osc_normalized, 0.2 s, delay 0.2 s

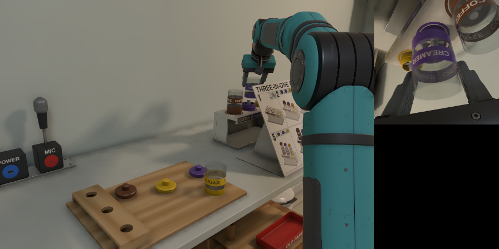R 524 -762 1059, 32 -44 -84, 82 58 0, 57. Camera 114 316 1249, 52 -79 -31, -83 -56 2

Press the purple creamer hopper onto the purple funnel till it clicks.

[0.065, -0.079, -0.045, -0.011, -0.002, 0.000, 0.15]
